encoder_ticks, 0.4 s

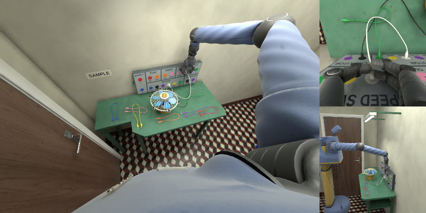R joints 97 41 -118 67 -65 11 30, 953 -474 200, 10 0 -100, 1 100 0, 0, tips 0 -13 158, 15 4 159, -15 13 159. Torso joints 863. Base. Head -12 53. Camera 131 -24 851, 59 -13 -80, -22 -98 0
3157,2512,706,2816,1305,2172,2384,0,0,-13,158,15,4,159,-15,13,159,863,0,0,2048,1906,2646

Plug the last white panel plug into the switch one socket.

3157,2511,705,2814,1304,2174,2384,15,0,-21,159,15,19,160,-15,20,160,863,0,0,2048,1906,2646
